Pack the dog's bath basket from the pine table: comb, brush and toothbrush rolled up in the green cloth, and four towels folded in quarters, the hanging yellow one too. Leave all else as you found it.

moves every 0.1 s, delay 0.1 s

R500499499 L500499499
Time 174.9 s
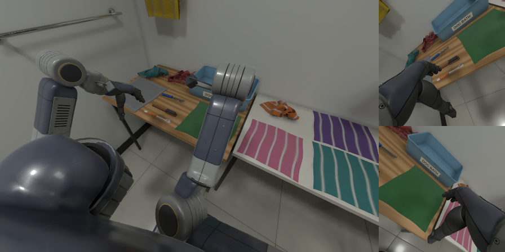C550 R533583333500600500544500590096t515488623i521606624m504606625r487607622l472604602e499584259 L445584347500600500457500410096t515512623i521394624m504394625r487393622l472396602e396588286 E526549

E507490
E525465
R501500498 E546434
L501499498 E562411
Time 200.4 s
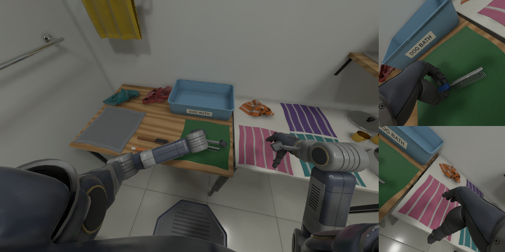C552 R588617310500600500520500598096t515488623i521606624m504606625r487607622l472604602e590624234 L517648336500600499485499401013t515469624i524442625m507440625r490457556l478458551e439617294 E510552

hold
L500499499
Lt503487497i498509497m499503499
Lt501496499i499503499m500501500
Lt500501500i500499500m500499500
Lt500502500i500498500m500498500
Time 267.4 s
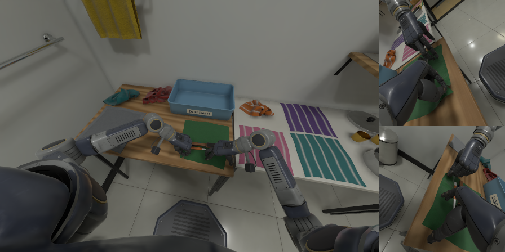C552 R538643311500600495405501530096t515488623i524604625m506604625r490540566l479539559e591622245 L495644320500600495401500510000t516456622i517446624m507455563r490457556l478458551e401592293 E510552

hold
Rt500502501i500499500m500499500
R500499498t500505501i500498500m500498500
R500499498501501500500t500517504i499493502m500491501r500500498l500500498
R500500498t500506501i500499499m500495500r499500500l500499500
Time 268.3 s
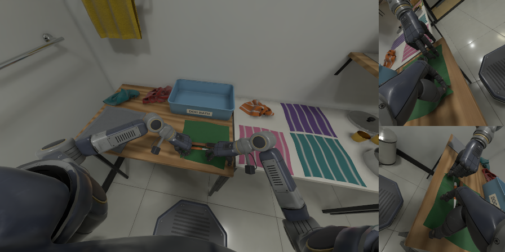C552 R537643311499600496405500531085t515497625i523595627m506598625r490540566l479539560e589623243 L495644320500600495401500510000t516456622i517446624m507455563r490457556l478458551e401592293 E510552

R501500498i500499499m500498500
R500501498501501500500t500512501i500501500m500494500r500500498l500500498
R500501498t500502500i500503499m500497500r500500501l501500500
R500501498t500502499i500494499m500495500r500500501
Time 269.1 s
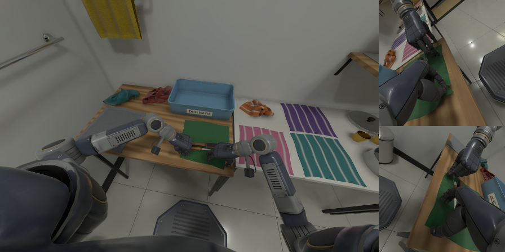C552 R537644310499600498406500534069t515505625i524591626m506587625r490540566l479539560e587625240 L495644320500600495401500510000t516456622i517446624m507455563r490457556l478458551e401592293 E510552

R500501498501500500500t500504500i500491500m500495500
R500501498501501500500t500504500m500495500
R499501499t500504500i500496500m500495500
R500501499t500504500i500495500m500495500
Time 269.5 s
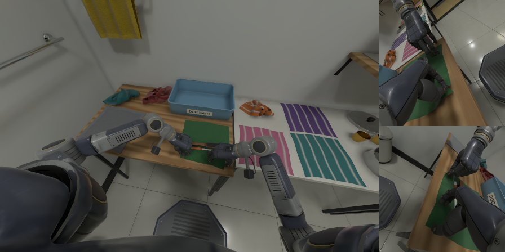C552 R537645310499600500406499534055t515511624i523581626m506581625r490540566l478539560e586626238 L495644320500600495401500510000t516456622i517446624m507455563r490457556l478458551e401592293 E510552

R500502499501501501500t500504500i500495500m500496500
R500502498t500504500m500497500
R500502498t500504500
R500503499t500501500i500499500
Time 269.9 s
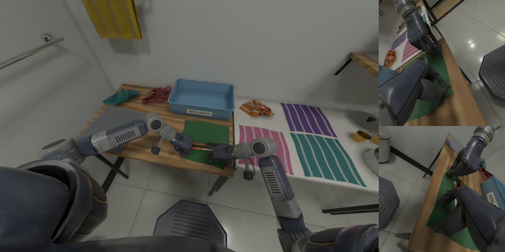C552 R537646310498600501406498535045t515515624i523576626m506576625r490540566l478539560e584626237 L495644320500600495401500510000t516456622i517446624m507455563r490457556l478458551e401592293 E510552

R500504499t500508499i500495499m500496499r500500498l501500499
R500505499t500503500i500499500m500499500r499500500l501500500
R500505499t500505500i500498500m500498500r500500499
R500505499t500499500i500502500m501501500r500500501
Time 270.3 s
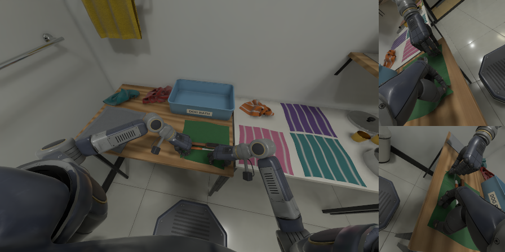C552 R537648310498600500406498535038t515520624i523573625m506573625r490540566l479539559e583627236 L495644320500600495401500510000t516456622i517446624m507455563r490457556l478458551e401592293 E510552

R500503499
Rm500501500
Rt500498500
hold
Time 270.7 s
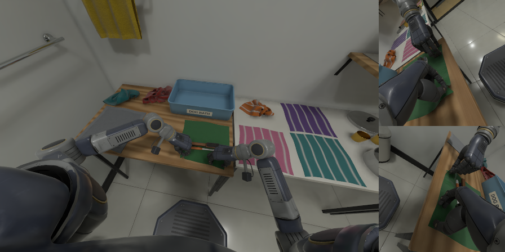C552 R537649310498600501406498535038t515521624i523574625m506574625r490540566l479539560e582627235 L495644320500600495401500510000t516456622i517446624m507455563r490457556l478458551e401592293 E510552

Rt500500501i500498500m500498500
Rt500507500i500497500m500497500r500500499l500500499
R500501499t501516497i499493499m500493498r500500497l500500498
Rt502522494i499490498m500490497l500500497
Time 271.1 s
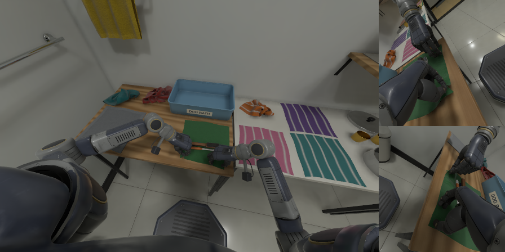C552 R537649310498600500406498535033t515523624i523572625m506572625r490540566l479539559e582627235 L495644320500600495401500510000t516456622i517446624m507455563r490457556l478458551e401592294 E510552

Rt501513497i500493499m500493499r500500497
Rt500501500i500497500m500498500r500500497l501501497
Rt498482505i501508502m500508503r500500502l500500502
Rt498484504i501507502m500506502r500500502l500500503
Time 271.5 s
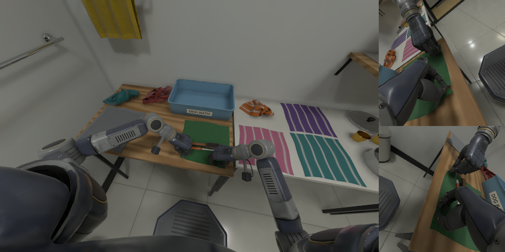C552 R537649310498600500406498535012t516538621i523564624m506564623r490540562l479539556e582627235 L495644320500600495401500510000t516456622i517446624m507455563r490457556l478458551e401592293 E510552

Rt499489502i501507501
Rt500492501i500501500m500501500r500500502
R500501500l500500501
Rt500502500i500498500m500499500
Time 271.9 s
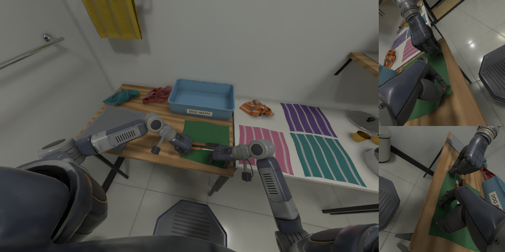C552 R537649310498600500406498535030t515525624i524571625m506570625r490540565l479539559e582627235 L495644320500600495401500510000t516456622i517446624m507455563r490457556l478458551e401592293 E510552

Rt501509499i500496499m500496499r500501499l500500499
Rt501516497i499493499m500493498r500500497l501500497
R500501499t502518495i499492498m500492497
Rt501513496i499493499m500494498r500500497l501501497
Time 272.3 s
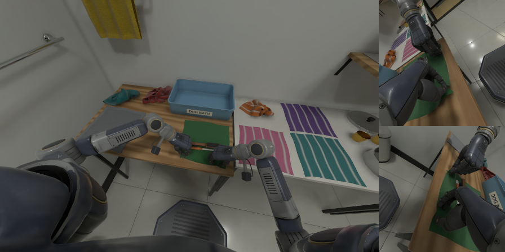C552 R537649310498600500406498535014t516536622i523566624m506565624r490540564l479539558e582627236 L495644320500600495401500510000t516456622i517446624m507455563r490457556l478458551e401592293 E510552

Rm500496499r500500497
Rt499499501i500499500m500499501r500500497l500500498
Rt500499501i500499500m500498501r500500497l500500498
R499500500t500499501l500500498
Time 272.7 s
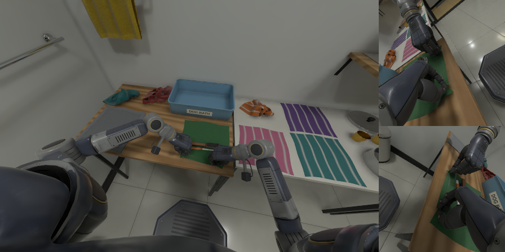C552 R537649310498600500406498535003t516543620i523561624m506561623r490540560l479540555e582627235 L495644320500600495401500510000t515456622i517446624m507455563r490457556l478458551e401592293 E510552

Rt500504499i500497499m500497499r500501497l500501498
Rt500504499m500497499l500501498
Rt500502500i500498500m500498500
R499500499t501507498i500495499m500495499r499501499l500501499
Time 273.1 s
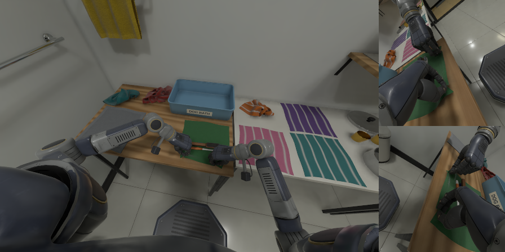C552 R536649310498600500406498535001t516544620i523560624m506559623r491541557l479541552e582627236 L495644320500600495401500510000t515456622i517446624m507455563r490457556l478458551e401592293 E510552

Rt501510496i499493498m499494498
Rt502519491i499488496m499489495r499502499
hold
R499500499t503523488i498487495m500487494
Rt504525486i497486494m500486493
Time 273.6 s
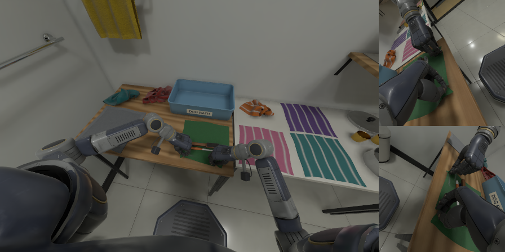C552 R536649310498600500406498535000t516545621i524559624m506559624r490542556l478542551e582627236 L495644320500600495401500510000t515456622i517446624m507455563r490457556l478458551e401592293 E510552

Ri497485494m499485493
R499500500
hold
Rt504525486m500485492
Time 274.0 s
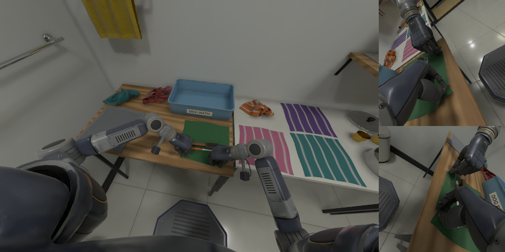C552 R535649310498600500406498535000t516545621i523558624m505558624r490543556l478542551e582627236 L495644320500600495401500510000t515456622i517446624m507455563r490457556l478458551e401592293 E510552

Ri498485494
Rl500500499
Rt503526486i498484494
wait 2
Rm499484492
hold
R500498499
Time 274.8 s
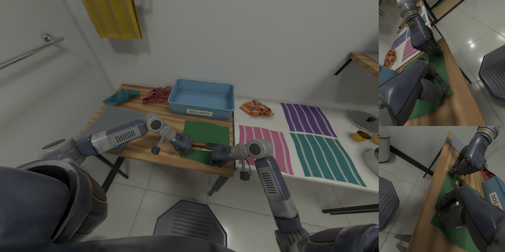C552 R536649310498600500406498535000t517547621i524558625m504555623r490543556l478542551e582627236 L495644320500600495401500510000t515456622i517446624m507455563r490457556l478458551e401592293 E510552

R500495499t502524486i496483493
R500493500499500500500m501495498 L501499500
R500492501498500500500t504514492i496484493 L501498500
R500491502t504510494
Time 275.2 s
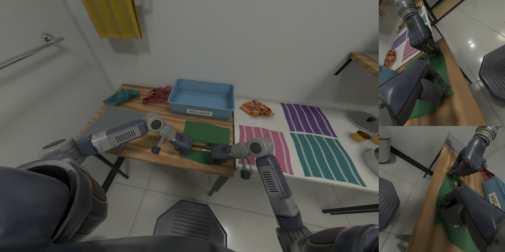C552 R535647310498600499406499535000t515561614i523552622m505544618r490543556l478542551e584626238 L496644320500600495401500510000t515456622i517447624m507455563r490457556l478458551e401592294 E510552

R500490503499500500500m501497499 L500498499
R501490504497500500500t499482510i501504503m502509507r500497510l501497509 L501497501498500500500
R501489506495500501500t499483510i500502503m501507508 L501494504496500500500
R502489510494500501500t498484509i499500502m501506508 L502492507495500501500
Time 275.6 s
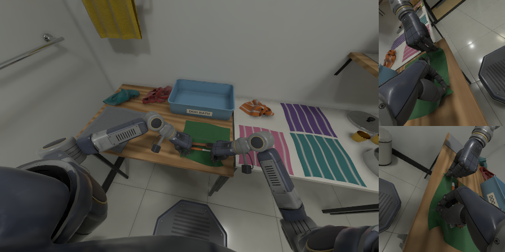C552 R536643312498600495406500535000t517560617i525554624m505544619r490540561l478539555e588624243 L496643321500600493400500510000t515456622i517447624m507455563r490457556l478458551e402592294 E510552

R502489512493500501500t498487507i499496501m501504506 L502491509494500501500
R502490512494500501500i499494499m501503504 L502492509495500501500
R501495507497500500500t499486504i498496498m501507503 L501495505497499500500
Rt497485503i498495499m500508503
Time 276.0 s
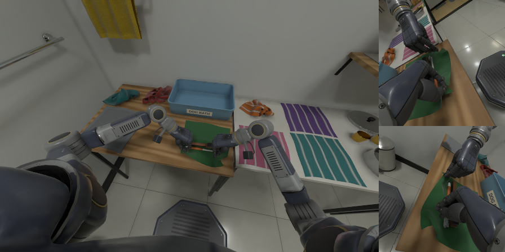C552 R536638317497599486406502535000t517556621i526555627m505542622r490540566l479539559e593619254 L496640324498599486401500510000t515456622i517447624m507455563r490457556l478458551e404590299 E510552

R500499498m500509503
Rt498490502i499496499m500508503
Rt498491502r500501499l500501499
Rt497491502i500497499r500501498l501501498
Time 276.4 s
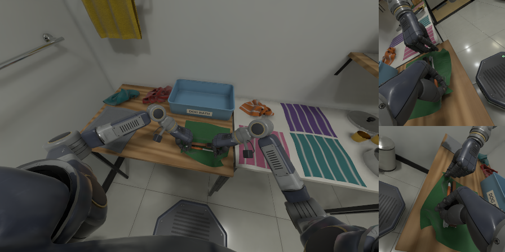C552 R536638317497599486406502535000t516555619i526553627m505541620r490540566l479539559e594618255 L496639324499599485400500509000t515456622i517447624m507455563r490457556l478458551e405590299 E510552

R500500498501499500500t497490502i500498499m499509505
R500500496502498500500t497487503i501502500m499512506r501500500l501500500
R500500495502497500500t496480504i501508502m499518506r500500501l500500501
R500500495502496500500t496478504i501510502m499517506r500500502l500500502
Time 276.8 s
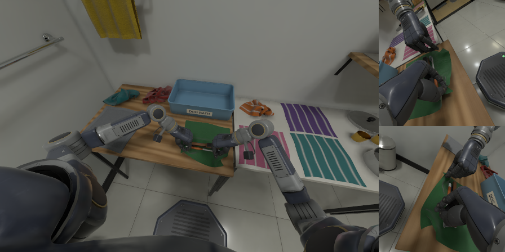C552 R536638316498599488405502532000t516550618i527554626m505546621r490541565l479539558e593619254 L496639324499599485400500509000t515456622i517447624m507455563r490457556l478458551e405590299 E510552

R500501495502496500500t496479503i501510502m499516504
R500502495503496500500t499490501i500506500m500508501
R500502495503496500500t500494501i499508500m501507500
R500502495502497500500t501497502
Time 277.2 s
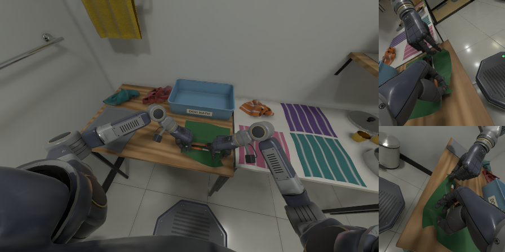C552 R536639314498600491404500527017t512530622i527563628m504562625r490541566l479540560e593619252 L496639324499599485400500509000t515456622i517447624m507455563r490457556l478458551e405590299 E510552

R500503495502497500500t501496501i498505499m501505500
R500504495503496500500t501497501i498501498
R500504496503496500500t501496501i498502499m501505501
R500503496502496500500i499502499m501503500
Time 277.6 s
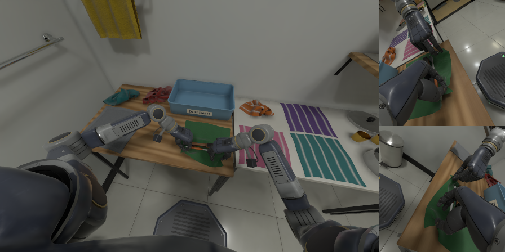C552 R536641313498600495402500522027t513526623i525568626m505568625r490541566l479540560e592621250 L496639324499599485400500509000t515456622i517447624m507455563r490457556l478458551e405590299 E510552

R500504496502496500500t501496501i499504499m501505500
R500504496502497500500
R500504496503497500500t501495501i500505500m500505500
R500504497503496500500t501496500m500503500
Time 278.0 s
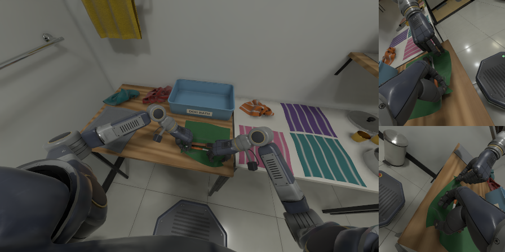C552 R536642312499600498401499517036t514522624i524572625m506573625r490541566l479540560e591621248 L496639324499599485400500509000t515456622i517447624m507455563r490457556l478458551e405590299 E510552

R500505497502497500500
R500506497
R500506498
R500507498
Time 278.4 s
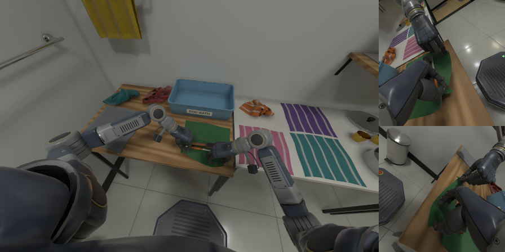C552 R536645311499600501401499513042t515518624i524575626m506575625r490541566l479540560e590623245 L496639324499599485400500509000t515456622i517447624m507455563r490457556l478458551e405590299 E510552

R499508497
R499508497
R500506498
R500503499
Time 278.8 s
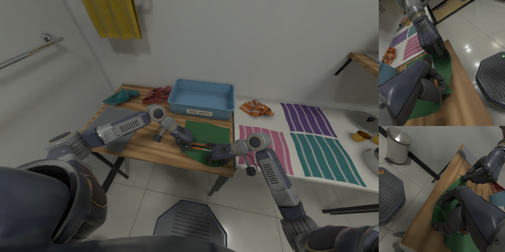C552 R536648310499600501401499513042t515518624i524575626m506575625r490541566l479540560e588624243 L496639324499599485400500509000t515456622i517447624m507455563r490457556l478458551e405590299 E510552

hold
hold
Rt500503500i500498500m500499500
Rt500508499i499496499m500496499r500500498l500500498
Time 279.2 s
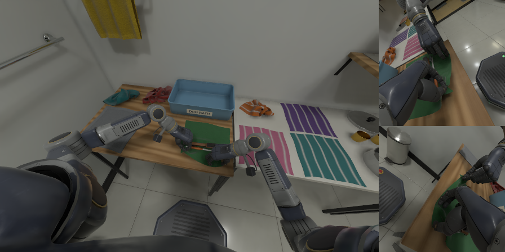C552 R536649310499600501401499513042t515518624i524575626m506575625r490541566l479540560e588624243 L496640324499599485400500509000t515456622i517447624m507455563r490457556l478458551e405590299 E510552

Rt500510499i499495499m500495499r500500497
Ri500496499l501500497
Rt501506500i500497500m500497500r500500497
Rt501504500i500497500m500497500r500500497l501500498
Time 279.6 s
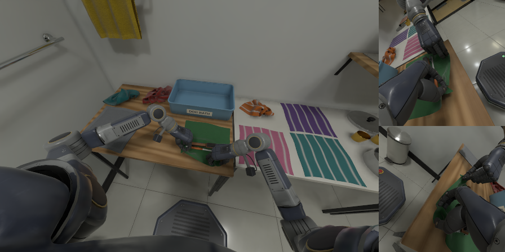C552 R536649310499600501401499513029t515527623i523570625m506570624r490541563l479540557e588624243 L496640324499599485400500509000t515456622i517447624m507455563r490457556l478458551e405590299 E510552

Rt500504500i500497500l500500498
R499501499t500504499i500496499m500497499r500500497l500500498
Rt500504499m500497499l500500498
R499500499i500497500r500501497l500501498
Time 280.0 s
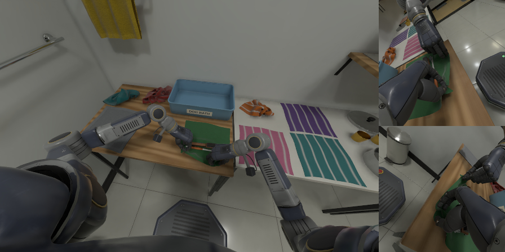C552 R536649310499600501401499514021t515531623i523567624m506567624r490540560l479540555e588624243 L496639324499599485400500509000t515456622i517447624m507455563r490457556l478458551e405590299 E510552

R499500499r500501497l500501498
Rt500502500i500498500m500499500l500501498
Ri500498500m500498500r500501498
R500500499t500502500l500501499
R499500499t500502500i500498500m500498500r500501499
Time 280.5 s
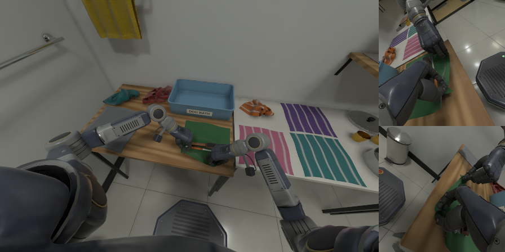C552 R536649310499600500401499513016t516534623i523564624m506565624r490541557l478541552e588624243 L496639324499599485400500509000t515456622i517447624m507455563r490457556l478458551e405590299 E510552

Ri500497500m500498500r499501499
Rt500502500
Rm500498500
Rt500502499i500497499
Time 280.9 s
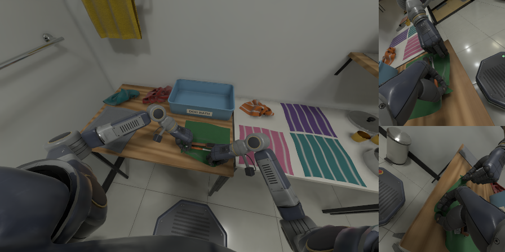C552 R535649310498600500401498513010t516536623i523562625m506562624r490543556l478542551e588624243 L496639324499599485400500509000t515456622i517447624m507455563r490457556l478458551e405590299 E510552

Rm500498500
R500500499t500502500
R499500499
hold
Ri500498500m500499500
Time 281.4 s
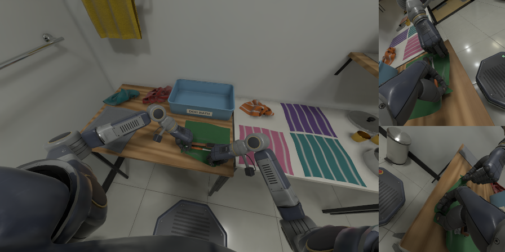C552 R535649310499600500401499513007t516538622i523560624m506560624r490543556l478542551e588624243 L496639324499599485400500509000t515456622i517447624m507455563r490457556l478458551e405590299 E510552

Rt500501500
Rt500502500m500499500
Ri499498500m500498500
hold
Rt500502499i500497500m500498500
Rt500503499
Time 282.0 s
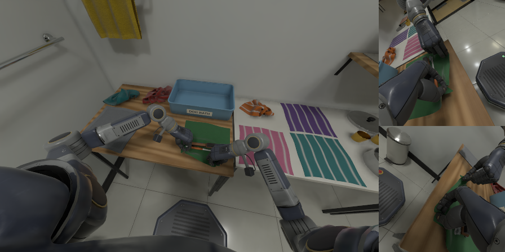C552 R535649310499600500401498513005t516539623i523559625m506559624r490543556l478542551e588624243 L496639324499599485400500509000t515456622i517446624m507455563r490457556l478458551e405590299 E510552

Rm500498499
Ri500497499
hold
Rm500498500
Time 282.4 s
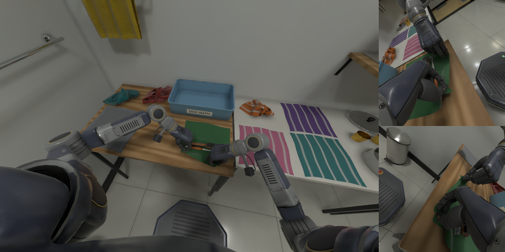C552 R535649310498600501401498513003t516540622i524558625m506558624r490543556l478542551e588624243 L496640324499599485400500509000t515456622i517446624m507455563r490457556l478458551e405590299 E510552

hold
hold
hold
hold
R500497500499500500500
